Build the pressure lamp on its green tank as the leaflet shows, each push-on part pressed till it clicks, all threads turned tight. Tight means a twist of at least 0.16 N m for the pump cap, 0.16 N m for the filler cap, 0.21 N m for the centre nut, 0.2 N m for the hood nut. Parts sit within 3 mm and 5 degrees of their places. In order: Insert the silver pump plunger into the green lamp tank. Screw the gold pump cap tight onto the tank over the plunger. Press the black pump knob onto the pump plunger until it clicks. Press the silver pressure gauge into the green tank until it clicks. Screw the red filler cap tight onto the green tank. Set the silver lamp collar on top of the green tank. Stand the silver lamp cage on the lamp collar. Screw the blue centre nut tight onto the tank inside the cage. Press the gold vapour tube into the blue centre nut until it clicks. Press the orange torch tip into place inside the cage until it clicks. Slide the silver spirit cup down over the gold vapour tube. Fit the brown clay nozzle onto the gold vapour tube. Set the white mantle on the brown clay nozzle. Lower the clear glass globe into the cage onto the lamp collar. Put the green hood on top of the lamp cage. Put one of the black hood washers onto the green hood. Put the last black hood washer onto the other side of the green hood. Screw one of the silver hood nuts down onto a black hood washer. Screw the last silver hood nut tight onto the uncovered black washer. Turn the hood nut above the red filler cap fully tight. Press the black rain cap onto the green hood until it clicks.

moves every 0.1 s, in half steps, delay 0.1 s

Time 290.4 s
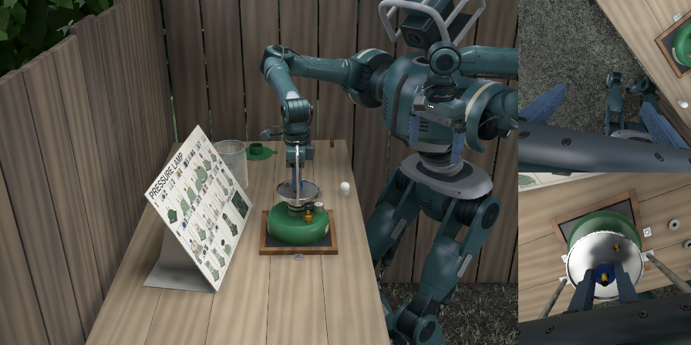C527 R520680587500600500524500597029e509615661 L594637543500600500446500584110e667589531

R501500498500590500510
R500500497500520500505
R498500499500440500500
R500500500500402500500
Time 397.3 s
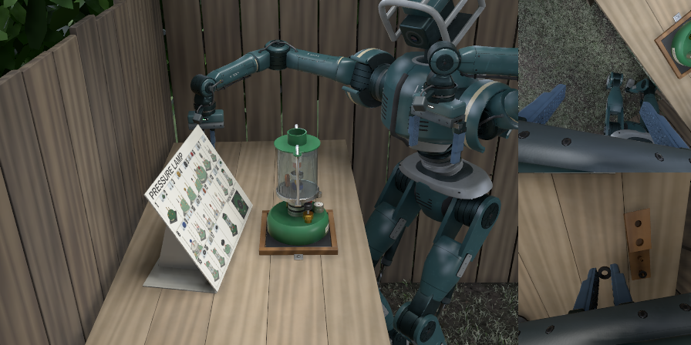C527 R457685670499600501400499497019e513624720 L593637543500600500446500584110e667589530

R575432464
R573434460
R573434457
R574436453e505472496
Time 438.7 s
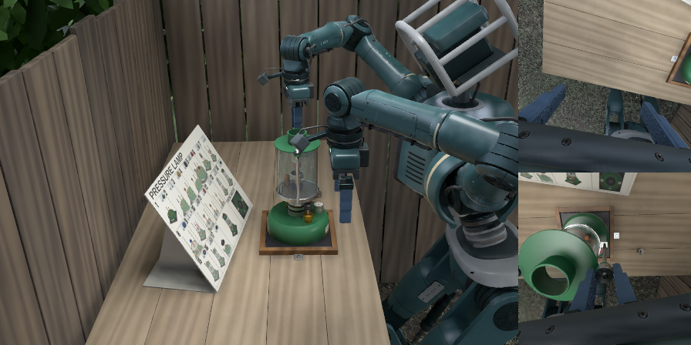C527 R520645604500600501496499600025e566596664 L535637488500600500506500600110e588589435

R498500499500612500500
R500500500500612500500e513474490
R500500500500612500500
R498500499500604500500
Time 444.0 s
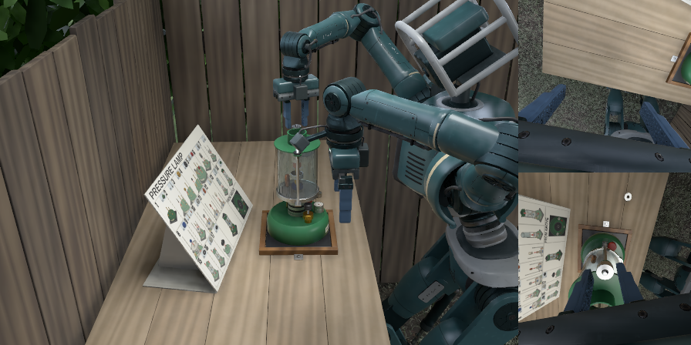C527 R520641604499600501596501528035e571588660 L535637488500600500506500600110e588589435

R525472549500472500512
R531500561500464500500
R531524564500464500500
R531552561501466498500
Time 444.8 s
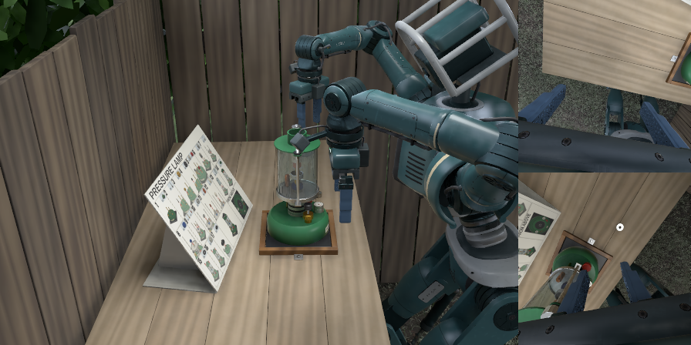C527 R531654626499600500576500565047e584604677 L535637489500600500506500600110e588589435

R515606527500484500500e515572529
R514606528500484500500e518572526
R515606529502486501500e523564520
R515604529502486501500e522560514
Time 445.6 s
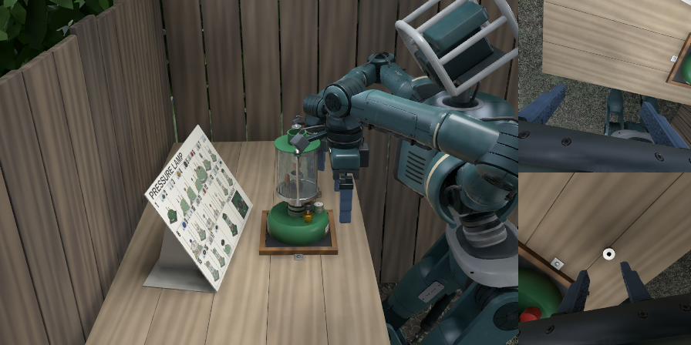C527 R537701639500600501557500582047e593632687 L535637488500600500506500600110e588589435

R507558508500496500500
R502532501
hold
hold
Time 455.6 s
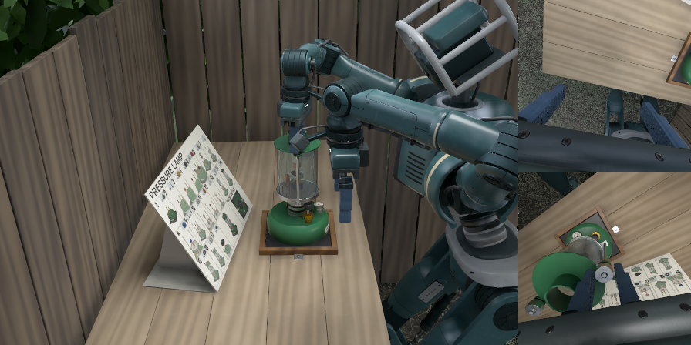C527 R518645570499600501474501403029e541606640 L535637488500600500506500600110e588589435

R500500500501388498500e503494500
R500498500501388498500
R500502500500404497492
R500502500500482500500
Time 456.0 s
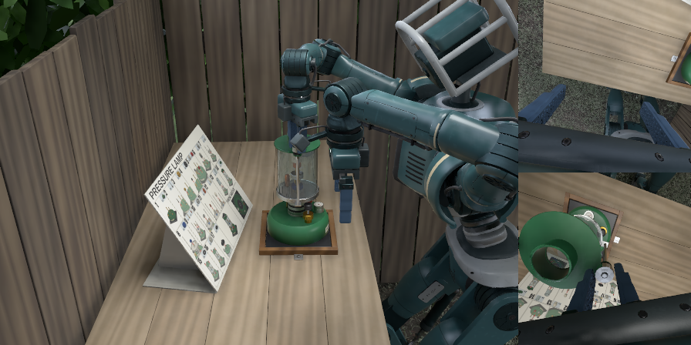C527 R518645570499600501555501416029e540607639 L535638488500600500506500600110e588589435

R500500500502564501500e507482500
R500500500500604500500
R500500500499612502500
R500500500500612503500e514472501
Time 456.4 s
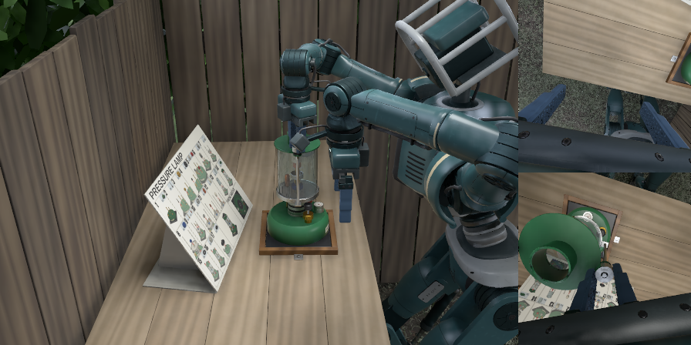C527 R518645570500600501533501406025e541606640 L535637488500600500506500600110e588589435

R500500500499610502500
R500500500500612500500
R500500500500612500500e514474498
R498500499499612502500
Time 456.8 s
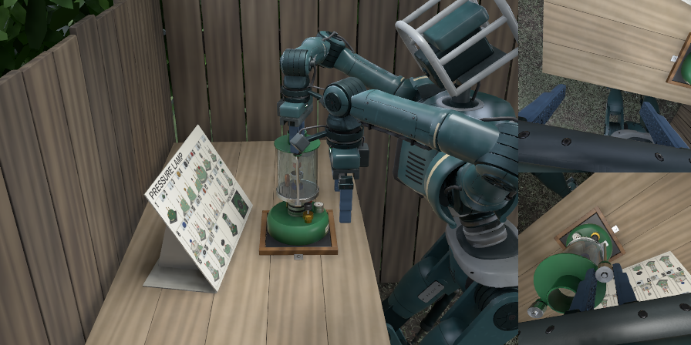C527 R518645570499600501452501412025e544601640 L535637488500600500506500600110e588589435

R500500497499612502500
R500500497499610502500e516472495
R500500497499610502500
R498500499500612503500
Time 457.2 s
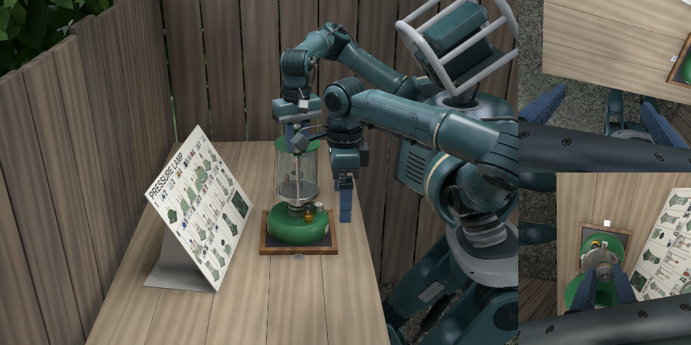C527 R518645570500600501403500476025e547595639 L535637489500600500506500600110e588589435

R498500499500612503500e519470492
R497500498499612502500
R497500498499612502500
R497500498499612502500e524466485
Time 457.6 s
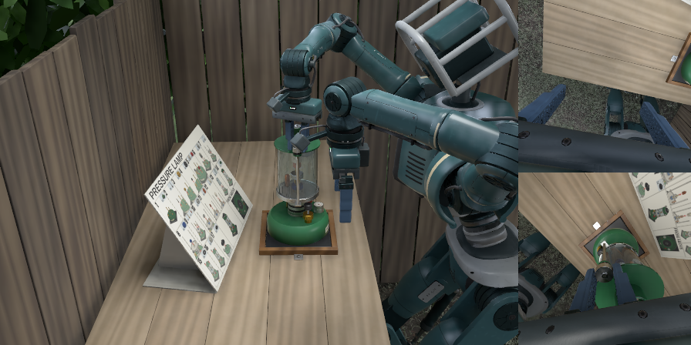C527 R519645570500600501424499565025e552588637 L535637489500600500506500600110e588589435

R497498498499610502500
R497498498500612503500
R497498498500612503500
R497498498499612502500e527466478
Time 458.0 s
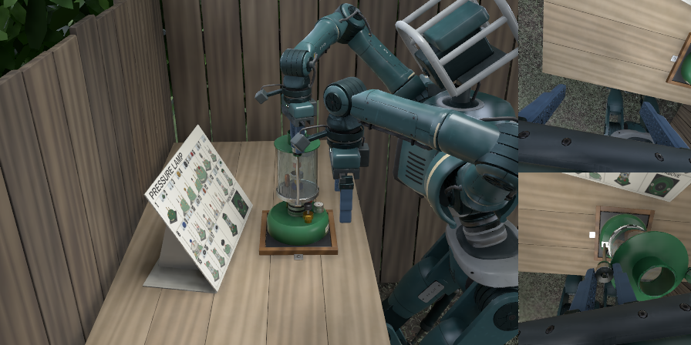C527 R519645570500600501486499599025e556582635 L535637489500600500506500600110e588589435

R497498498499612502500
R497498498499612502500
R497498498499604502500
R497498498500564500500
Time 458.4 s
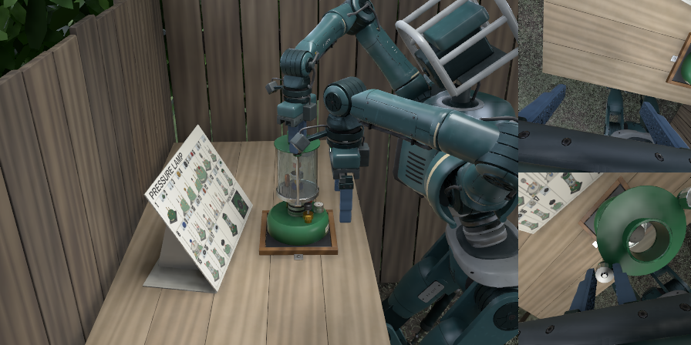C527 R519645570500600501564500577025e561576630 L535637488500600500506500600110e588589435

R497498498500524500500e502498497
hold
hold
R500500500500500500500
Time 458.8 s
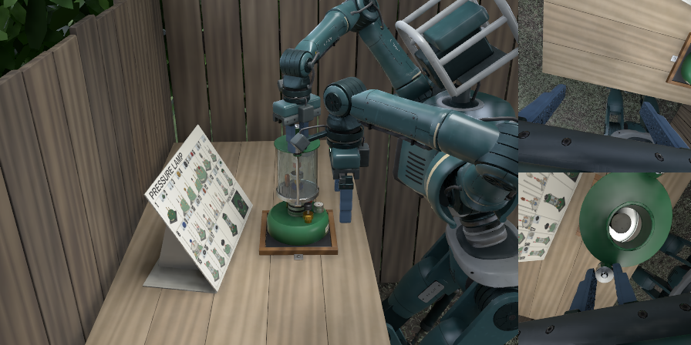C527 R519645570500600501583500555025e563574628 L535637488500600500506500600110e588589435

hold
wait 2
R498500499500452500510
R498498499500406500504
R497500500500388500500
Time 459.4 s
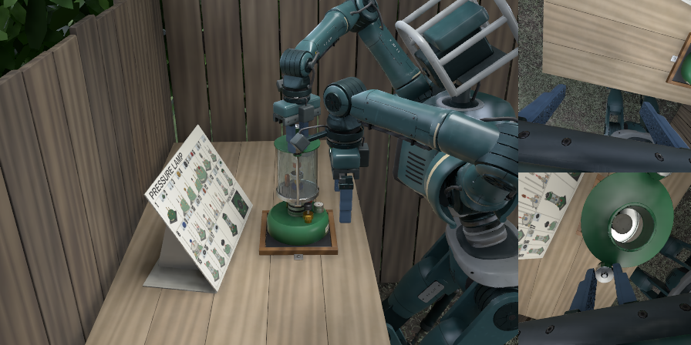C527 R519645570500600501576500565028e562575629 L535637488500600500506500600110e588589435

R499500502500388500500e476528522
R500500500500388500500
R500500500500390500500
R502502501500390500500
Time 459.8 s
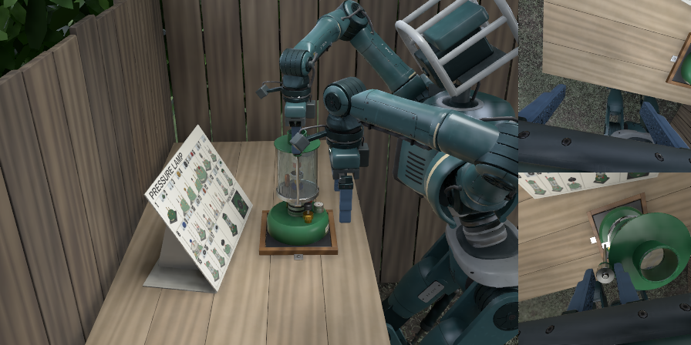C527 R518645570499600501502499600029e556582635 L535637488500600500506500600110e588589435

R502502501500388500500e480528513
R500500500502388501500
R500500500502388501500
R500502500501388498500
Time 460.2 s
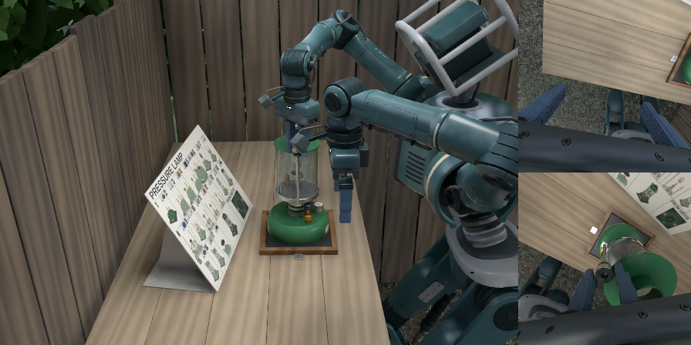C527 R518645570499600501428499569029e551588638 L535637488500600500506500600110e588589435

R500502500501390498500e482528507
R500500500501390498500
R500500500501388498500
R500500500501388498500e485524503
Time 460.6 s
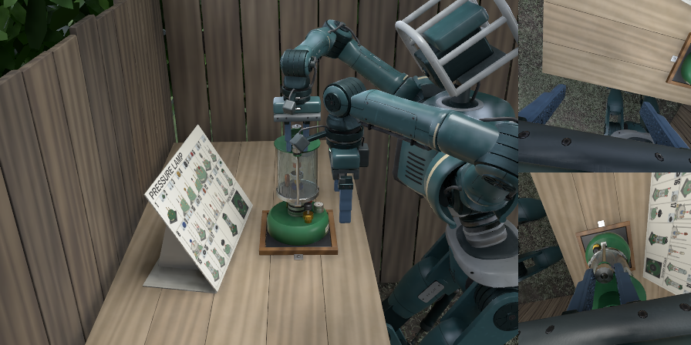C527 R518645570499600501400499494029e547595639 L535637488500600500506500600110e588589435

R500500500500388497500
R500500500498388499500
R500502500500390500500e489524501
R500500500500388500500
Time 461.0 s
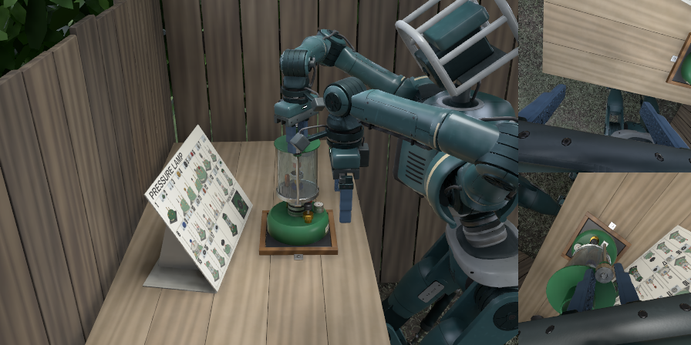C527 R518645570499600501446500416029e543602640 L535637488500600500506500600110e588589435

R501500498501386498500
R500500500501388498500e488520499
R500500500501388498500
R500500500500388500500
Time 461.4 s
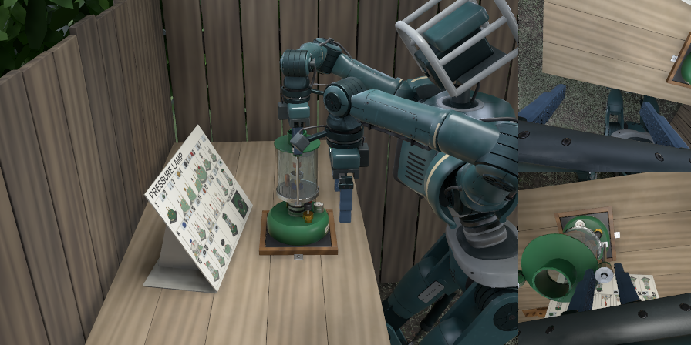C527 R518645570499600501516501401029e541606640 L535637488500600500506500600110e588589435

R500502500500404500492
R500502500500480500500e500500500
R500500500500564500500
R500500500500604500500
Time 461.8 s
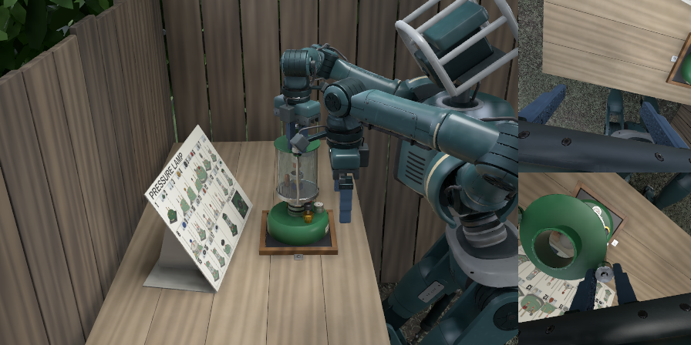C527 R518645570499600501560501420025e540608640 L535637488500600500506500600110e588589435

R500500500500612500500
R500500500500612500500e514472501
R500500500500612500500
R500500500502612501500
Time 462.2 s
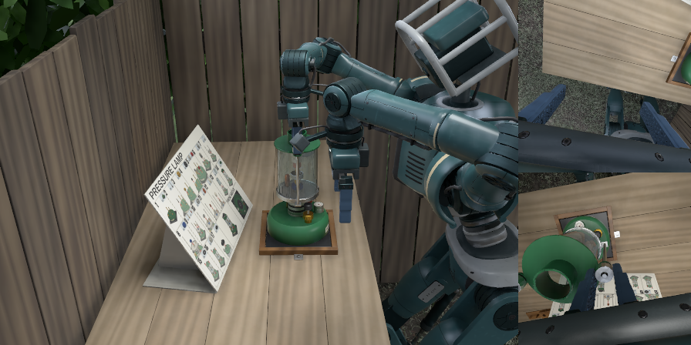C527 R518645570500600501482501402025e543603640 L535638488500600500506500600110e588589435

R500500500500612503500
R501500498500612503500e516472499
R501500498499612502500
R500500497499612502500
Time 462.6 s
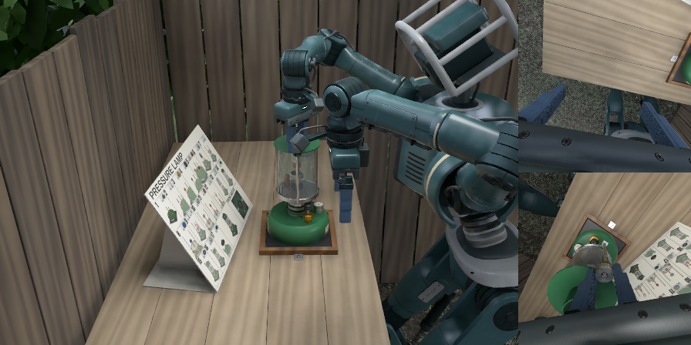C527 R518645570499600501421500439025e545599640 L535637488500600500506500600110e588589435

R500500497499610502500e516472495
R500500497499612502500
R500500497499612502500
R498500499499610502500e519470492
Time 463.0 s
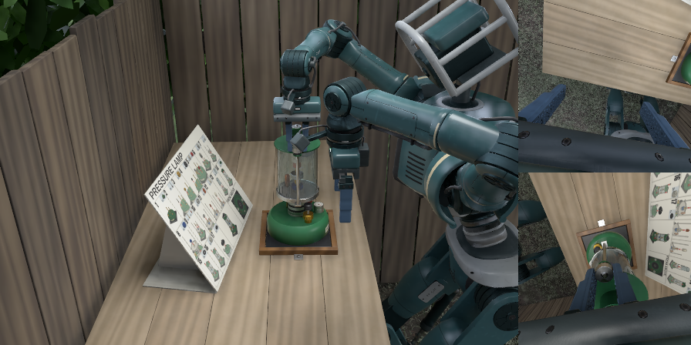C527 R519645570500600501402499518025e548593639 L535637489500600500506500600110e588589435

R497500498499610502500
R497500498500612503500
R497498498500612503500e522468484
R497498498500614503500
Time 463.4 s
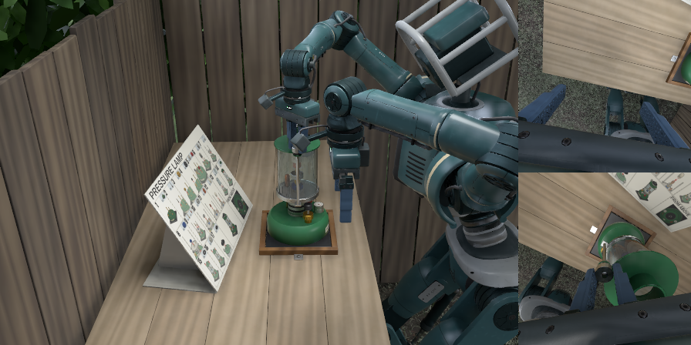C527 R519645570500600501446499584025e552587637 L535637489500600500506500600110e588589435

R497498498499612502500
R497498498499610502500e526466479
R497498498499612502500
R497498498500612503500
